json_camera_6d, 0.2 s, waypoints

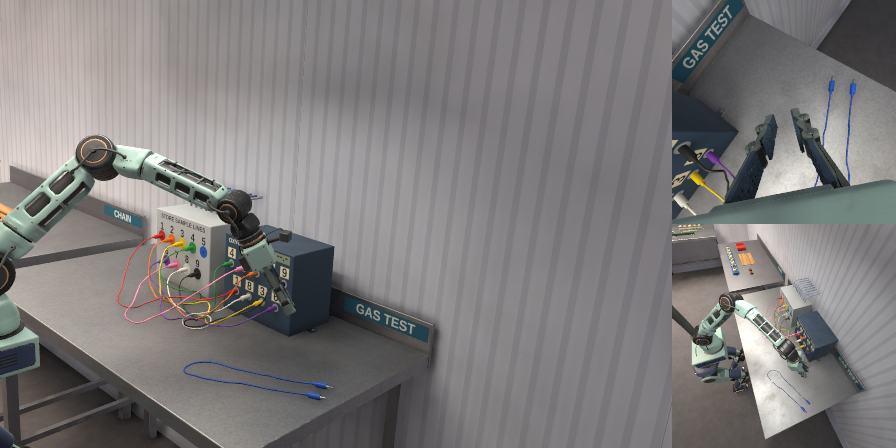R -123 200 1543, 42 86 29, 14 25 -96, 26. Base. Camera 741, 8 -97 -24
{"arm": {"position": [-0.123, 0.200, 1.543], "rotation": [0.896, -0.444, 0.015, 0.142, 0.254, -0.957], "gripper": 0.026}, "base": [0.000, 0.000, 0.000]}

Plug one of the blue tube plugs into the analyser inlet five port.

{"arm": {"position": [-0.092, 0.241, 1.506], "rotation": [0.904, -0.403, -0.145, -0.048, 0.241, -0.969], "gripper": 0.026}, "base": [0.000, 0.000, 0.000]}
